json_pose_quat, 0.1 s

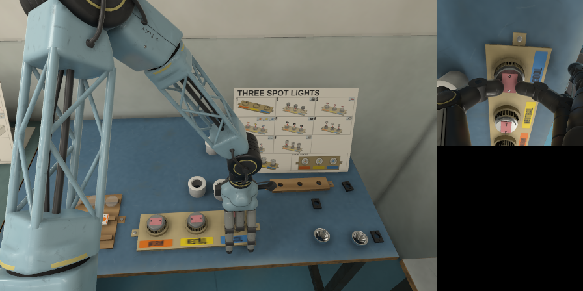R 467 -303 52, 0 0 -100, -100 0 0, 16, tips 0 -22 158, 30 100 173, 0 18 160, -30 100 174. Base. Camera -16 -194 873, 69 -7 -72, -8 -100 2
{"arm": {"position": [0.467, -0.303, 0.052], "rotation": [0.001, 0.707, -0.708, 0.000], "gripper": 0.016, "thumb": [0.000, -0.022, 0.158], "index": [0.030, 0.100, 0.173], "middle": [0.000, 0.018, 0.160], "ring": [-0.030, 0.100, 0.174]}, "base": [0.000, 0.000, 0.000]}

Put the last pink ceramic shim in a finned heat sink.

{"arm": {"position": [0.467, -0.303, 0.047], "rotation": [0.001, 0.706, -0.708, 0.000], "gripper": 0.001, "thumb": [0.000, -0.019, 0.157], "middle": [0.000, 0.013, 0.158]}}
